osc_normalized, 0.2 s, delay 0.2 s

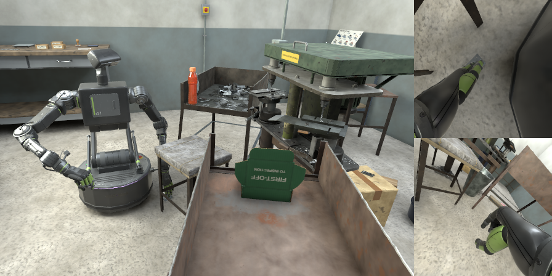R 560 -120 456, 7 20 -98, 34 92 21, 17, tips 14 24 124, 15 69 125, 6 44 74, -10 40 66, -21 39 60. L 67 316 64, -59 -22 -78, -73 -27 63, 30, tips 55 -104 75, 27 -144 97, 4 -153 102, -18 -145 97, -39 -123 85. Base. Camera 1812 61 1253, -86 30 -41, 32 95 2

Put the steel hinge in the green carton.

[0.000, 0.000, 0.000, 0.000, 0.000, 0.000, 0.64, 0.000, 0.000, 0.000, 0.000, 0.000, 0.000, 0.000, 0.000, 0.000, 0.000, 0.000, 0.000, 0.000, 0.000, 0.000, 0.000, 0.000, 0.000, 0.000, 0.000, 0.000, 0.47, 0.000, 0.000, 0.000, 0.000, 0.000, 0.000, -0.001, -0.007, -0.003, 0.000, 0.000, 0.000, 0.000, 0.000, 0.000, 0.000, 0.000, 0.000]
